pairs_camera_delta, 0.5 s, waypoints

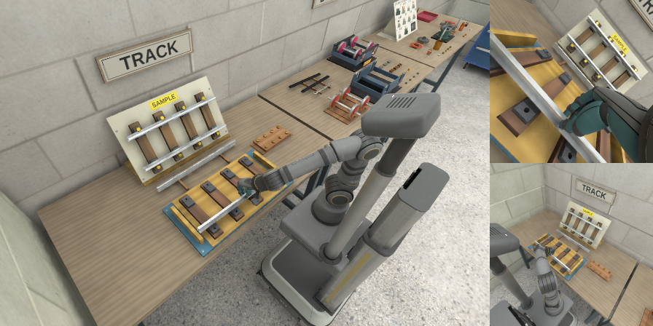R -3 127 1088, -8 66 75, -73 -55 41, 5, tips 14 30 105, 18 48 105, 3 47 105. Base. Camera 969, 4 -67 -74

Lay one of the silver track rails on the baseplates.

position x=-1 y=+6 z=+5 rotation rx=-0.4 ry=-1.6 rz=-1.3 grip=-5 thumb thumb_x=+0 thumb_y=+15 thumb_z=-5 index index_x=-1 index_y=-8 index_z=-3 middle middle_x=+1 middle_y=-5 middle_z=-2 | base forward=+0 left=+0 turn_left=+0.0
